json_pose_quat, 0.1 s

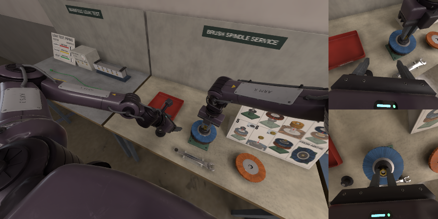R 542 -3 140, 0 0 -100, -18 -98 0, 18. L 465 150 180, 58 -33 -74, -50 -87 0, 80. Base. Camera 126 37 706, 57 29 -77, 45 -89 0
{"right": {"position": [0.542, -0.003, 0.140], "rotation": [0.000, 0.996, -0.089, 0.001], "gripper": 0.018}, "left": {"position": [0.465, 0.150, 0.180], "rotation": [0.092, 0.902, -0.241, 0.347], "gripper": 0.080}, "base": [0.000, 0.000, 0.000]}

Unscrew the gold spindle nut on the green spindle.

{"right": {"position": [0.541, -0.003, 0.140], "rotation": [0.000, 0.989, 0.150, 0.000], "gripper": 0.011}}
